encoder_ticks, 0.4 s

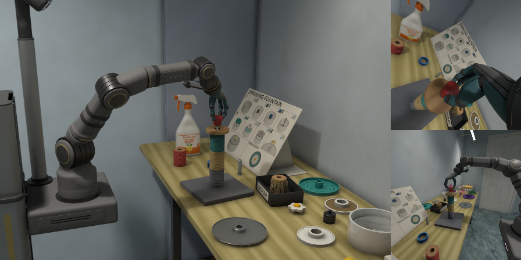R joints 54 34 70 73 -15 60 -28, 563 -3 289, 0 0 -100, 83 55 0, 31, tips 13 16 104, 18 60 105, 3 60 105. Torso joints 512. Base. Camera -49 -1522 722, 31 91 -28, 94 -33 0
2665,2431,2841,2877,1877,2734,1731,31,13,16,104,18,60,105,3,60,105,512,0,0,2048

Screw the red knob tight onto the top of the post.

2675,2431,2841,2903,1879,2710,1727,16,15,35,99,18,46,101,3,54,103,512,0,0,2048
